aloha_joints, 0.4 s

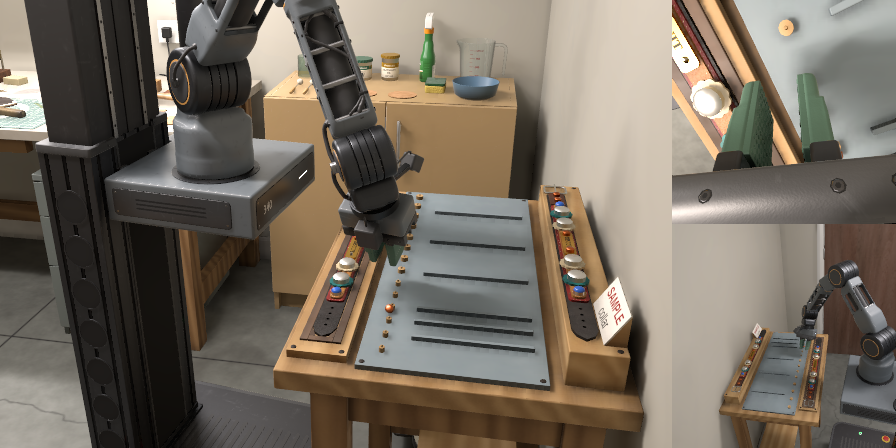R joints 34 36 112 31 49 40, 421 -159 61, 6 43 -90, 99 -14 0, 21. Torso joints 526. Base. Camera 654 -1089 528, -29 87 -41, 95 32 -1
[0.600, 0.623, 1.952, 0.542, 0.851, 0.695, 0.22, 0.526, 0.000, 0.000, 0.000]

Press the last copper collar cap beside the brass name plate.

[0.759, 0.852, 1.639, 0.630, 1.125, 0.606, 0.22, 0.526, 0.000, 0.000, 0.000]
